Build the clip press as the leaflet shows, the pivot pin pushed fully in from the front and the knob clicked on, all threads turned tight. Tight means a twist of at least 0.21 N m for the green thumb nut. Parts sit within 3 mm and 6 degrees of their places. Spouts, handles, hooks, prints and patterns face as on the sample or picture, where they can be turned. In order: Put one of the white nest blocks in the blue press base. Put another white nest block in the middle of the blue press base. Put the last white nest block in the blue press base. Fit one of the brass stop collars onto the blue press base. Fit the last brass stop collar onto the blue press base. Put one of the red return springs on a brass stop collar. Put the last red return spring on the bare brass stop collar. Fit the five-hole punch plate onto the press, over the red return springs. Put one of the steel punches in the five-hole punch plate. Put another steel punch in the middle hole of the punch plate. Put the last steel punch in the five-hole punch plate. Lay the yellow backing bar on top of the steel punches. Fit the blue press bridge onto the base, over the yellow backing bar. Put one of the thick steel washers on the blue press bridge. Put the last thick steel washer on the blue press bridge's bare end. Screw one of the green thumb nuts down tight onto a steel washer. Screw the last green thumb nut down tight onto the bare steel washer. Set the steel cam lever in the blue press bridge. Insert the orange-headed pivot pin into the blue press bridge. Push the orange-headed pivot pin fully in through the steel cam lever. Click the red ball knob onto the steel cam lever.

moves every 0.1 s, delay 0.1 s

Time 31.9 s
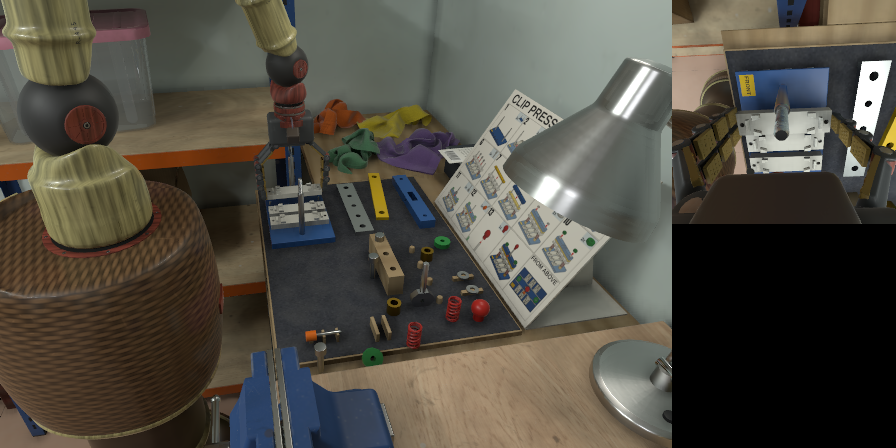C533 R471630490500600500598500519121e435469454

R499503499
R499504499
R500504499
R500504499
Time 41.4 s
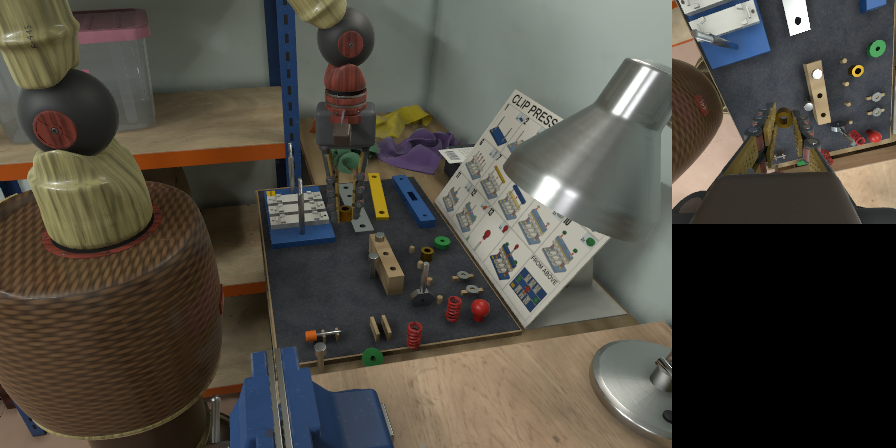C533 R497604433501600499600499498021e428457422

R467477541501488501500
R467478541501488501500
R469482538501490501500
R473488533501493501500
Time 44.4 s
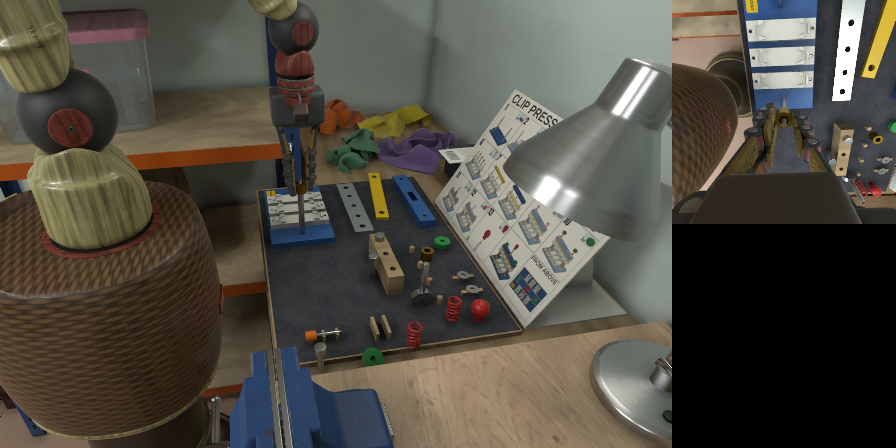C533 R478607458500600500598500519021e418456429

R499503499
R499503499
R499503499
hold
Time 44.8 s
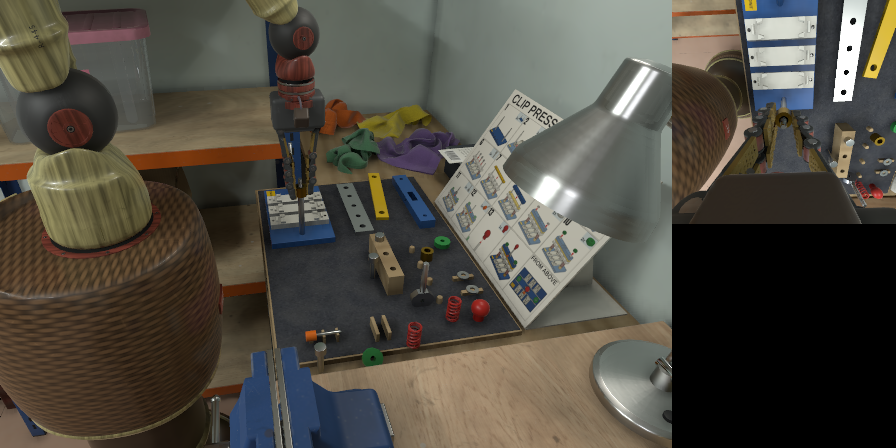C533 R478609458500600500598500519021e420457429

hold
hold
R499508499
R499518499
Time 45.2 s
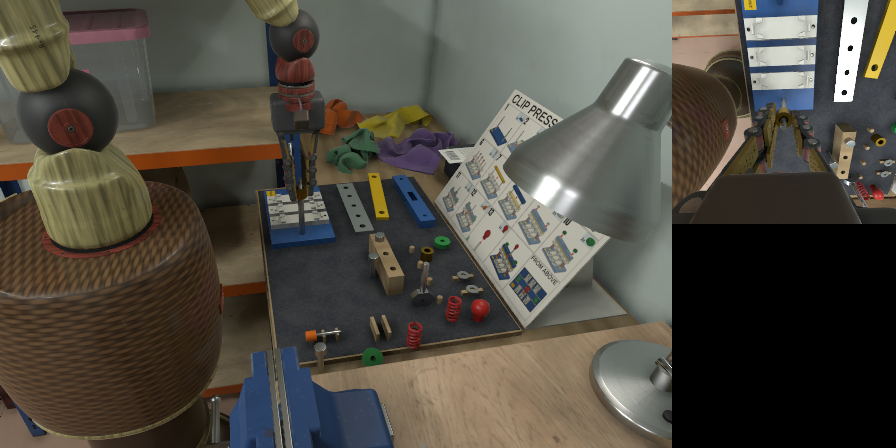C533 R478610458500600500598500519021e420457429

R500528500
R500531500
R500532500
R500530500500500499512
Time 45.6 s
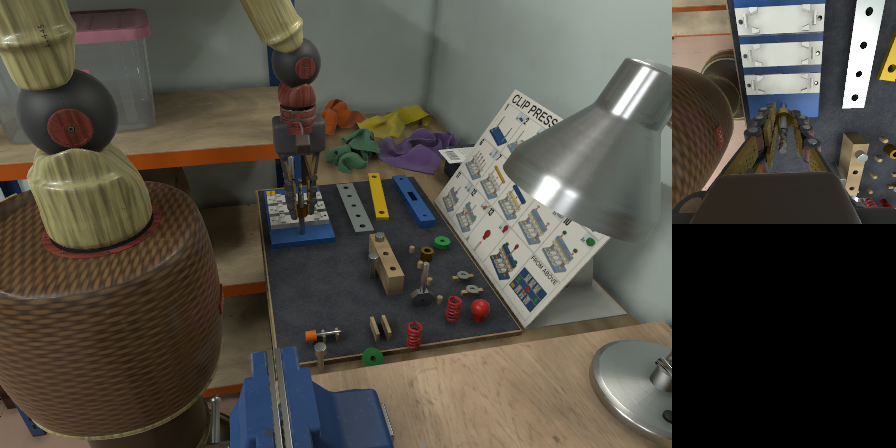C533 R478623458500600500598500519021e432463435

R500524500
R500517500
R500507500
R499501499
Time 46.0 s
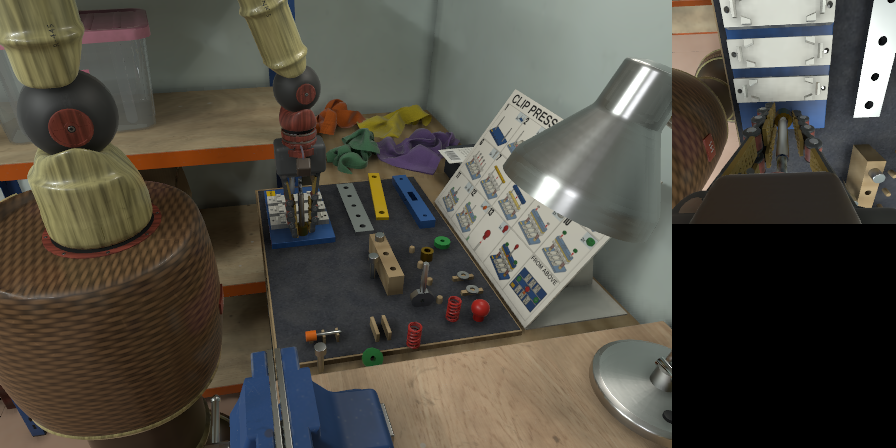C533 R478631458500600500598500519026e437467438

hold
hold
hold
hold
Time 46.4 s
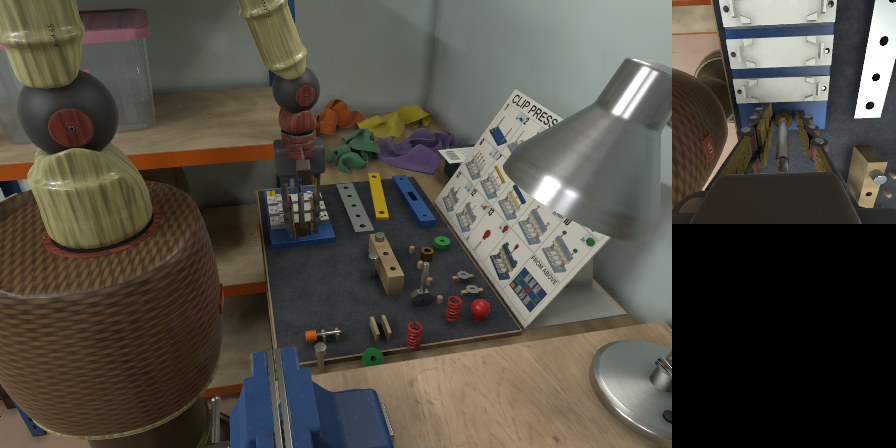C533 R478631458500600500598500519033e438467438

R501492491
R503483480500501500496
R507473468500503500500
R513468461500506500500
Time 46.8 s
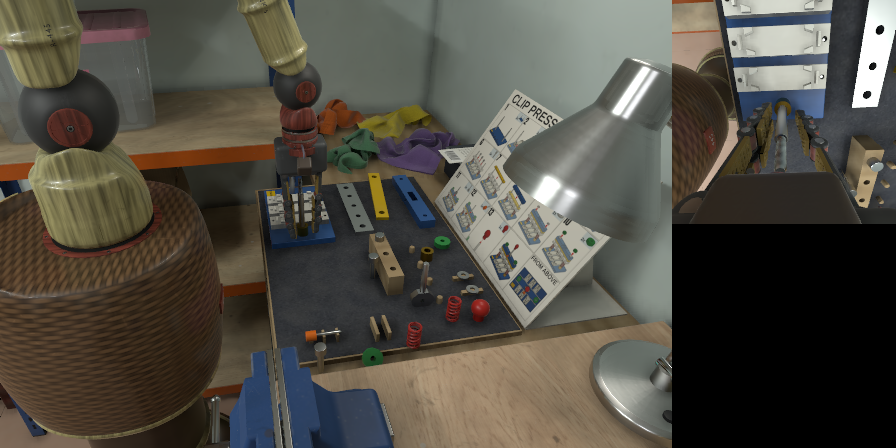C533 R479626451500600500598500518032e434464433

R525471464500512500500
R538478472499518500500
R551488485499522500500
R557496495499523500500
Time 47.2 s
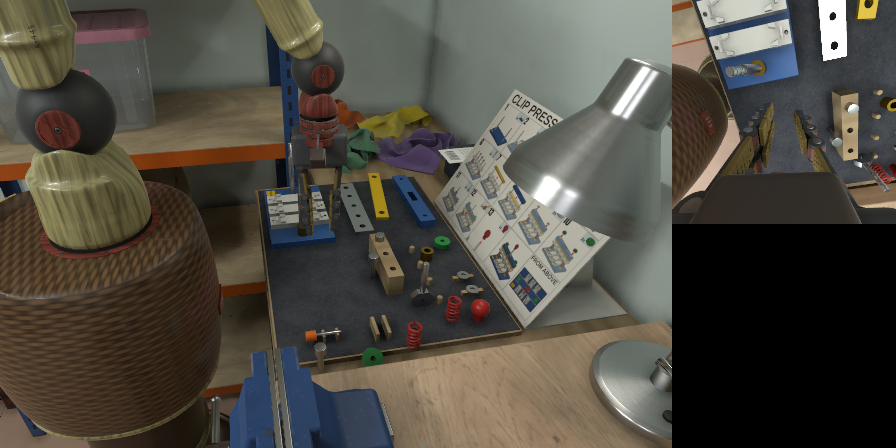C533 R494617440500600501600500496029e435462427

R559501500499523500500
R558501501499523500500
R558500500500523499500
R557501500500523499500
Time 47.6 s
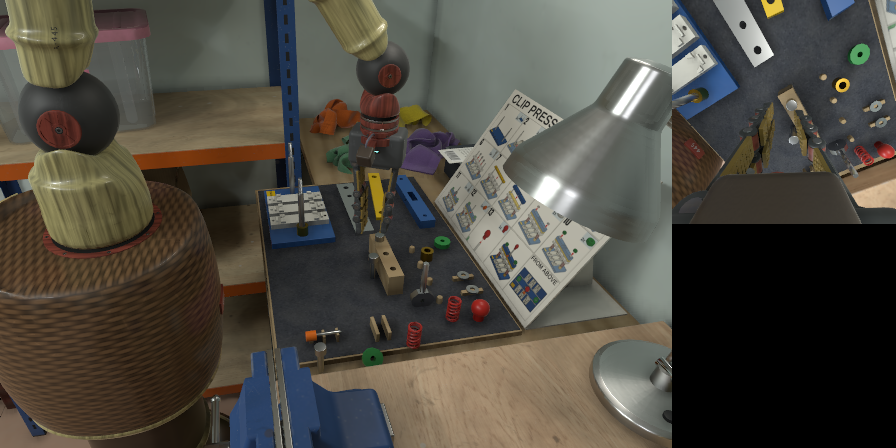C533 R518618441499600500593501464029e451468428

R555506500500522499500
R549512500500520499500
R533518500500513498500
R517519499500507498500
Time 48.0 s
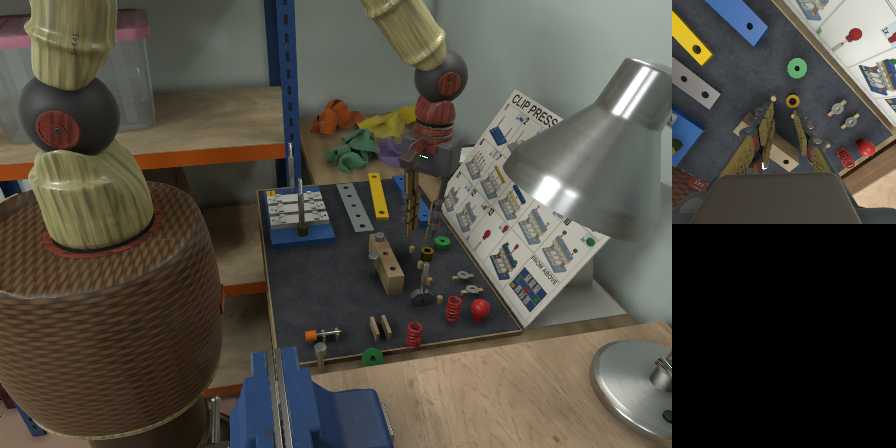C533 R538623441499600500580501440029e466478429

R504512499
hold
hold
R498499499
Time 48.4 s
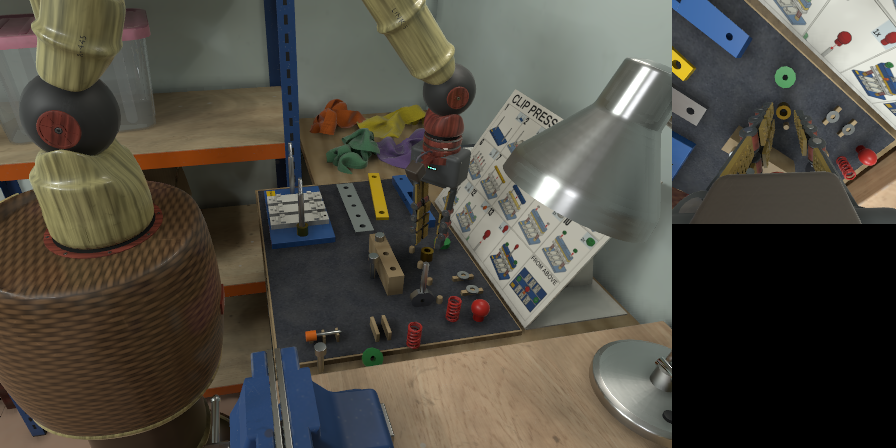C533 R539627441500600500579500438029e468480430

hold
R499500499
hold
R499499499
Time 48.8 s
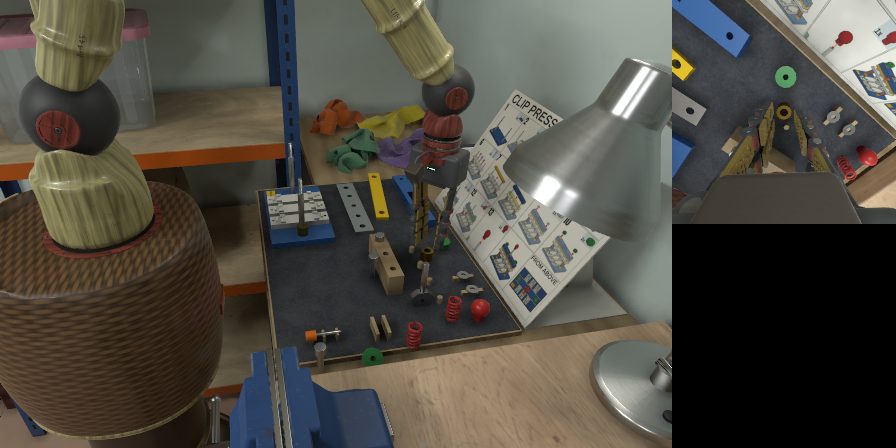C533 R539627441500600500579500439029e468480430

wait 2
R499507499
R500516499
R499518499
R500512499
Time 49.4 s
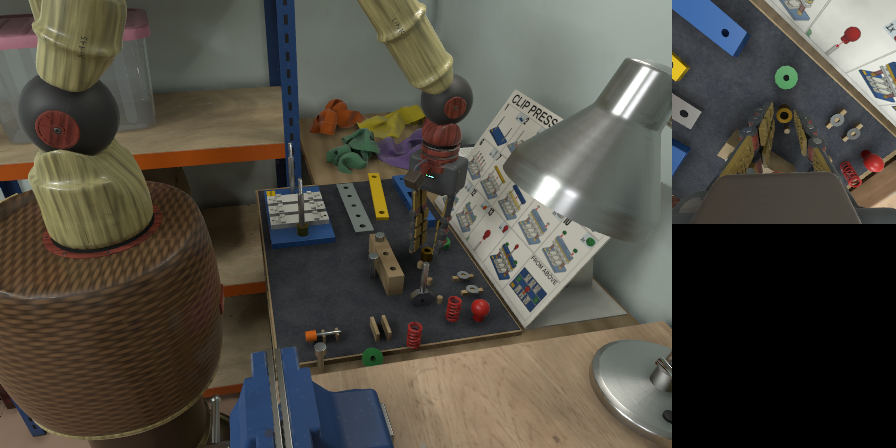C533 R539632441500600500579500439029e470482430

R499506499
hold
hold
R499498499500500500483
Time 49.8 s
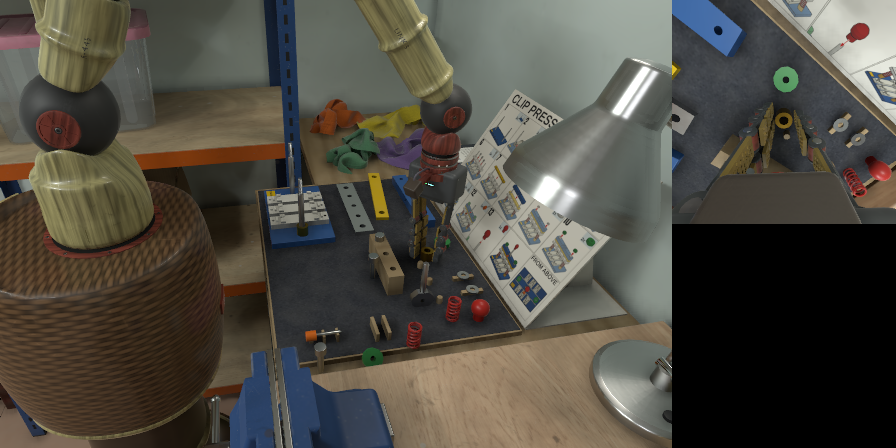C533 R539634441500600500579500439029e472484430

hold
hold
hold
hold
hold
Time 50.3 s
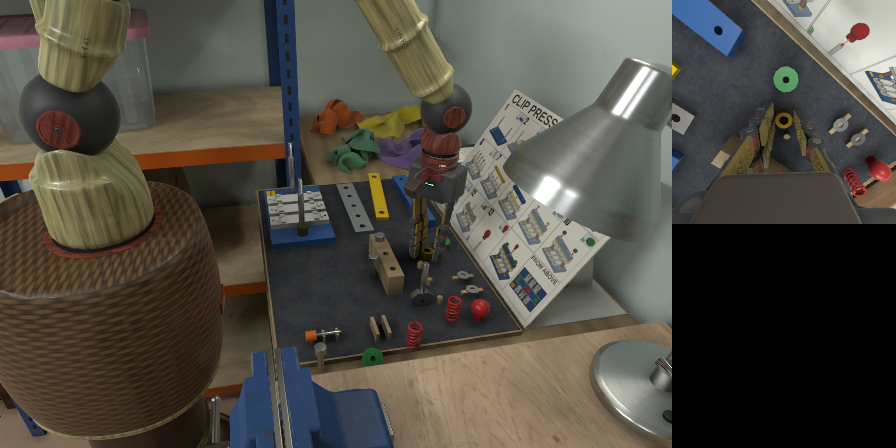C533 R539634441500600500579500439026e472484430

hold
hold
hold
hold
